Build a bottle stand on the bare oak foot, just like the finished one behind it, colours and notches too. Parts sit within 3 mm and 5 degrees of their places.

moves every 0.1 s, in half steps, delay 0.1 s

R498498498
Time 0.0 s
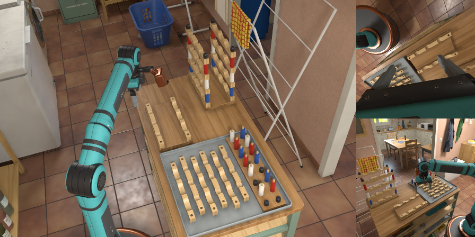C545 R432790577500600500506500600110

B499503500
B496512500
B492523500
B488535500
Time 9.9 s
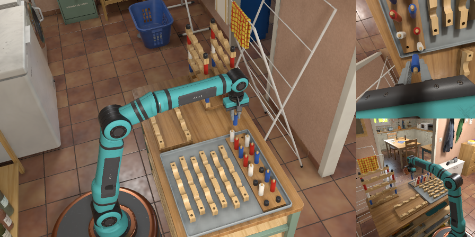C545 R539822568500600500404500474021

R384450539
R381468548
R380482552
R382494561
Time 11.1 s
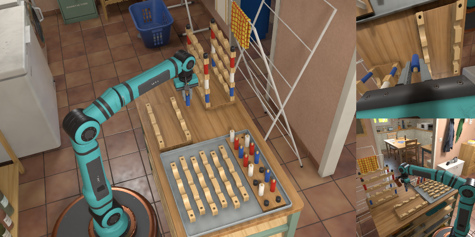C545 R483821607500600499404500474021

R427522609
R433524610
R438528612
R447532604
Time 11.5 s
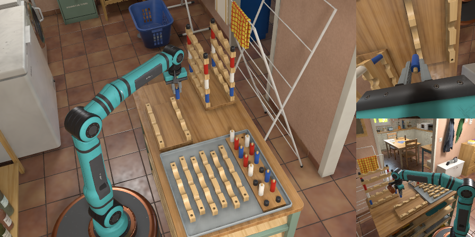C545 R473825623500600499404500474021

R456536592
R472536565
R484536537
R492524514
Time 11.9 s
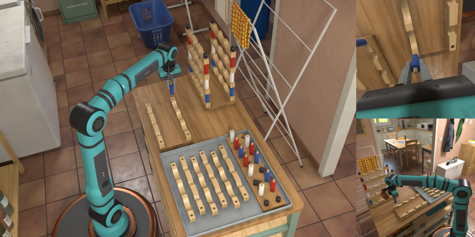C545 R467831636500600499404500474021

hold
R498502499
hold
hold
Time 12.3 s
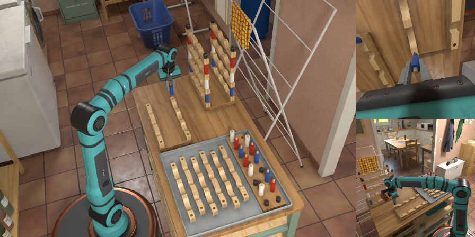C545 R467833637500600500404500474021

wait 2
R497494497
hold
R497494497
R497496497
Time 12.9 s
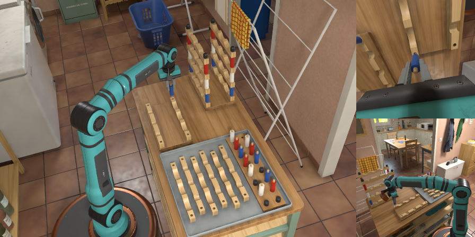C545 R467833637500600500404500474021

hold
hold
R499506498
R501516498502500499500
R501524498
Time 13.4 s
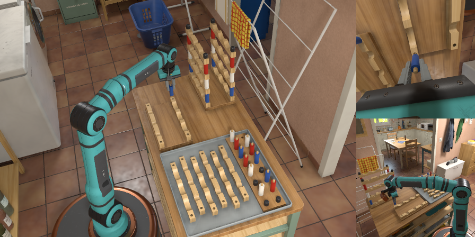C545 R467835637500600500404500474021

R499524498
R498520499
R498516499
R498514499
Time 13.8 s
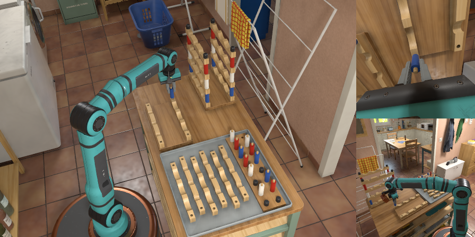C545 R467839637500600501404500474021

R499512498
R499510498
R499508498
hold
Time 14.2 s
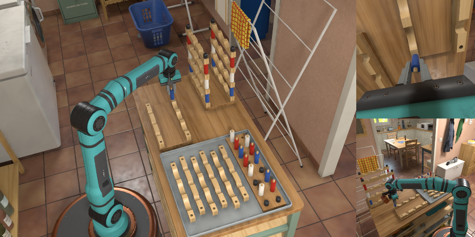C545 R467841637500600501404500474021

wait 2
R497498497500500500521
R497494497
R497476497
R497456497
R497430495
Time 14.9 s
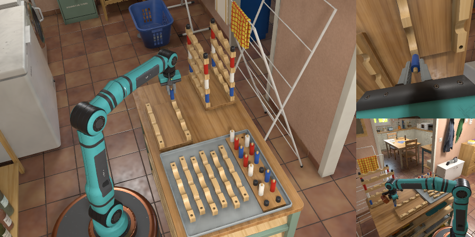C545 R467838637500600501404500474024

R502414494
R512418480
R527432464
R546452438
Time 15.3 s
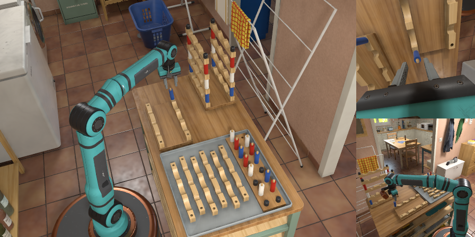C545 R469825634500600501404500474042

R562464417
R573478402
R577486394
R579494393
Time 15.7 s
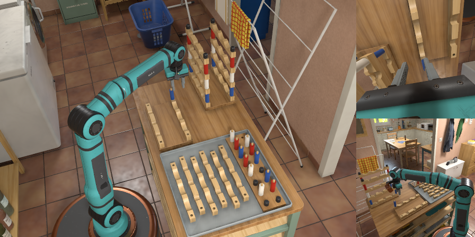C545 R481821619500600501404500474042

R579498391
R581502392
R581506392
R581508394
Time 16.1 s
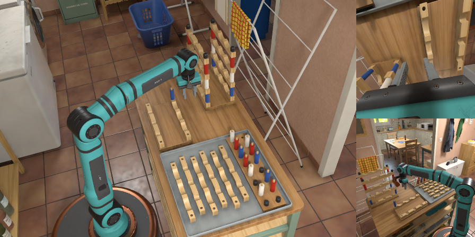C545 R495821600500600501404500474042

R579508393
R579508391
R581510392
R581510392
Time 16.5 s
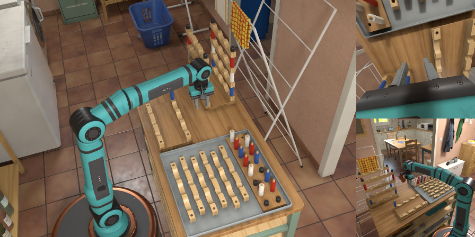C545 R509823582500600501404500474042

R581512392
R579510391
R579512393
R581514394
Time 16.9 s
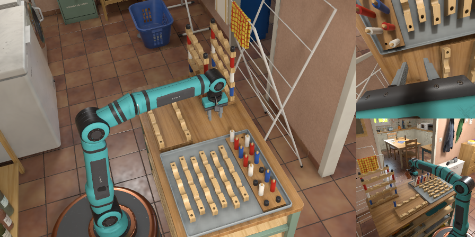C545 R523825564500600501404500474042

R581514393
R581518394
R578522395
R572526404
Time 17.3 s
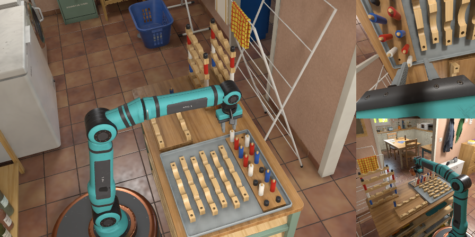C545 R537828546500600501404500474042

R562532417
R542536443
R523536467
R508524486
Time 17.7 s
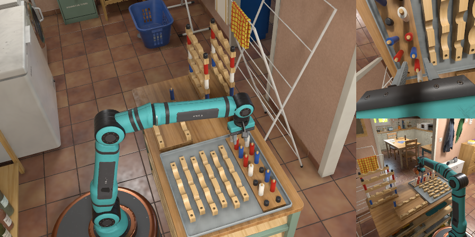C545 R546835534500600501404500474042

hold
R499502498
hold
hold
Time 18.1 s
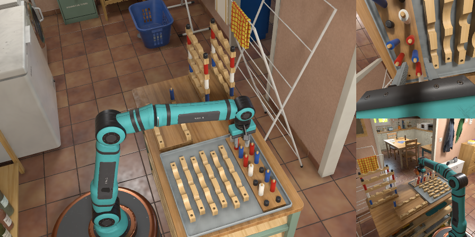C545 R547836534500600501404500474042

hold
hold
R498498501
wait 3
R498510499498502499500
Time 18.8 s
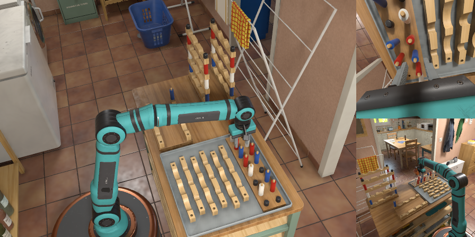C545 R547836534500600501404500474042

R500526500
R499546502
R498556499
R498552499
